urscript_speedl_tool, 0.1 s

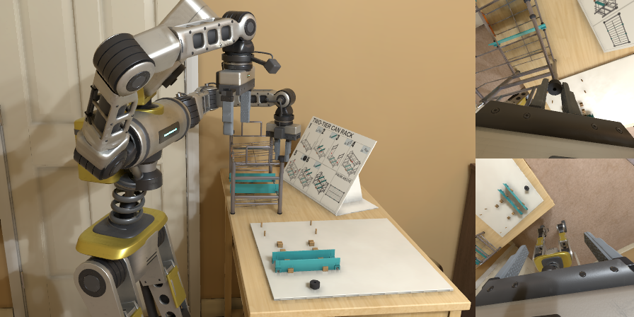R 2 266 1077, 0 100 0, -31 0 -95, 110. L 163 529 1651, 0 100 -1, 88 0 -47, 25. Base. Camera 742, 0 31 95, 100 -1 0

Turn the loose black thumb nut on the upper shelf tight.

speedl(in_tool([0.000, 0.000, 0.000, 0.00, 0.00, 0.00]), a=5) # right
rq_move(0) # right
speedl(in_tool([0.001, 0.004, 0.000, 0.01, -0.01, 0.76]), a=5) # left
rq_move(255) # left
set_base([0.000, 0.000, 0.00])
